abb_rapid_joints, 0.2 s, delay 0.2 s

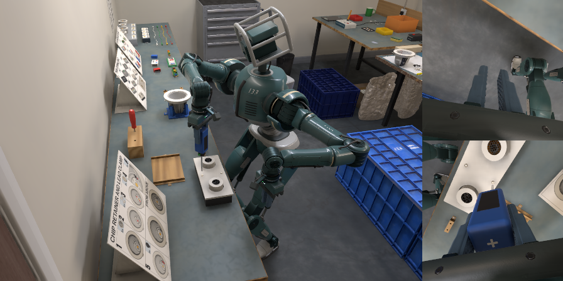R joints 118 -11 -98 63 -59 92 -44, 426 126 254, 0 0 -100, 90 43 0, 42. L joints 114 95 -113 122 -91 92 24, 318 420 92, -1 0 -100, -6 -100 0, 16. Torso joints 327. Base. Camera 950 1038 971, -44 -70 -57, -85 53 0
T_ROB_R: MoveAbsJ [118.5,-10.5,-97.9,62.9,-59.3,91.9,-43.6], vmax, fine, tool0;
T_ROB_R: g_MoveTo 41.9;
T_ROB_L: MoveAbsJ [114.0,95.5,-112.8,122.3,-91.2,92.3,23.5], vmax, fine, tool0;
T_ROB_L: g_MoveTo 16.0;
Set_torso [326.6];
Set_base [0.0,0.0,0.0];

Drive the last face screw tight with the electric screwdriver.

T_ROB_R: MoveAbsJ [117.7,-11.0,-98.4,62.9,-59.8,91.2,-43.4], vmax, fine, tool0;
T_ROB_R: g_MoveTo 31.9;
T_ROB_L: MoveAbsJ [113.9,95.4,-112.8,122.2,-91.3,92.4,23.7], vmax, fine, tool0;
